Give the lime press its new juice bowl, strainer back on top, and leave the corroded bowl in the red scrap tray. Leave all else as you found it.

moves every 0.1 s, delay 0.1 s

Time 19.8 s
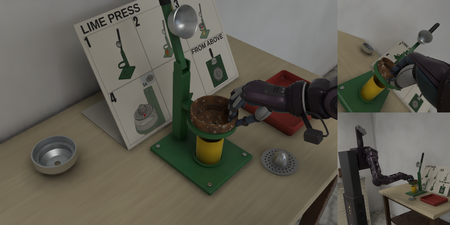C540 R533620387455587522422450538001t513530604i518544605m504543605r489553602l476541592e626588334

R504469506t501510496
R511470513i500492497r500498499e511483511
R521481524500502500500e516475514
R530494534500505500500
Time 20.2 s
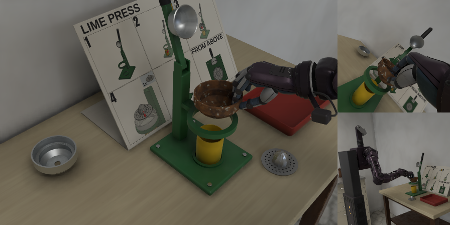C540 R535609390455587522422450538000t513531604i518545606m503543605r489551602l476540592e629585336

R535504537500507500500
R535510536501508500500
R535516534501508500500e508482507
R534520533501509500500e500500499
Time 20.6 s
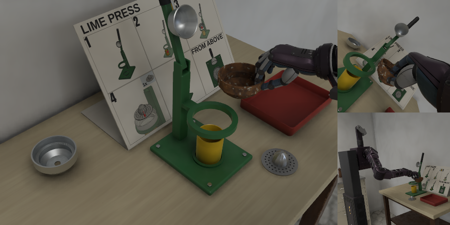C540 R550610406457587526426450545000t513531604i518545606m503543605r489551602l476540592e636571343

R534523532500510500500e493518491
R533524529500510500500e487528487
R533526529501509500500e482531489
R532526528501508499500e480528494
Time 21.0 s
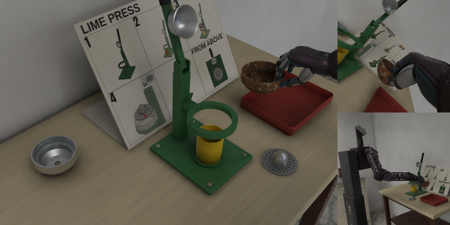C540 R563619417460587530432450554000t513531604i518545606m503543605r489551602l476540592e634577340

R530524526500507499500t500510497e479523500
R527521523500506499500e480517504
R522517519500505500500e481512507
R518514516500504500500e483508508
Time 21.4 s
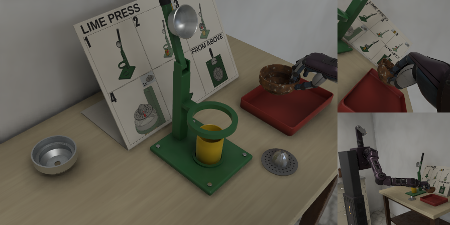C540 R576629428464587534437450560000t513531604i518545606m503543605r489551602l476540592e625587339

R514511512e486505509
R510507508501501499500e490502508
R505503504e495500505
hold
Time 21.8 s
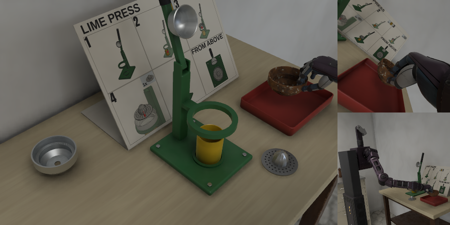C540 R583634434465587536440450562000t513531604i518545606m503543605r489551602l476540592e619589343

R499499499
hold
hold
R499505499501501501500
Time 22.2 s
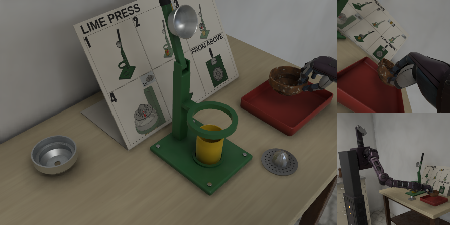C540 R584634434465587536440450562000t513531604i518545606m503543605r489551602l476540592e619589343

R500514499502500502500
R499520499503500503500
R499521499
R498518499502500501500
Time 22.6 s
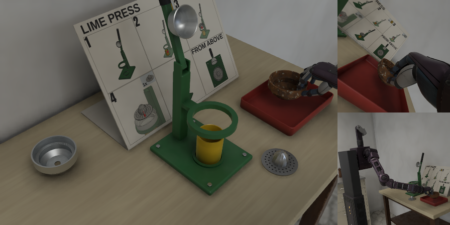C540 R584639434463585538441447561000t513531604i518545606m503543605r489551602l476540592e614592343

R499513499
R499507499
hold
R500500499
